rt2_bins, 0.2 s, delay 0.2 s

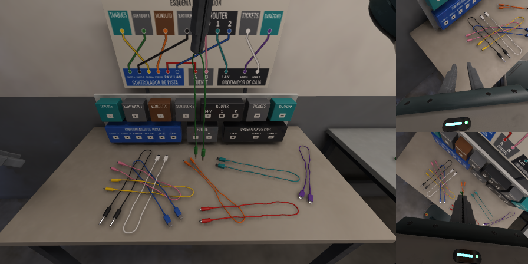R 604 3 518, 22 13 -97, 53 -85 0, 2. L 498 559 221, 47 -33 -82, -57 -82 0, 30. Base. Head 0 36. Camera 139 1 590, 81 0 -59, 0 -100 0

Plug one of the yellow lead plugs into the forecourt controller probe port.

0 117 123 127 128 128 126 255 128 128 128 128 128 128 196 128 128 128 128 128
